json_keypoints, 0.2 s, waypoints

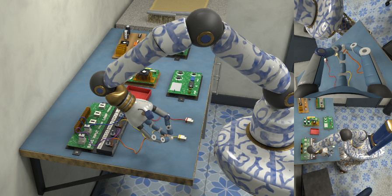R 381 113 93, -73 -11 -67, 63 27 -73, 13, tips 0 -12 147, 14 7 148, -14 6 148. Base. Camera 234 990 830, 19 -80 -56, -97 -23 1
{"arm": {"points": [468.8, 125.5, 173.7, 370.5, 108.4, 105.1, 391.3, 117.2, 81.0], "thumb": [0.0, -12.3, 146.7], "index": [14.4, 6.6, 147.7], "middle": [-14.0, 6.5, 147.6]}, "base": [0.0, 0.0, 0.000]}

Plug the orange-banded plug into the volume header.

{"arm": {"points": [482.9, 117.0, 197.9, 396.8, 100.9, 115.4, 410.0, 108.6, 102.5], "thumb": [0.0, -12.2, 146.7], "index": [-5.6, 4.6, 138.6], "middle": [5.0, 4.4, 138.5]}}
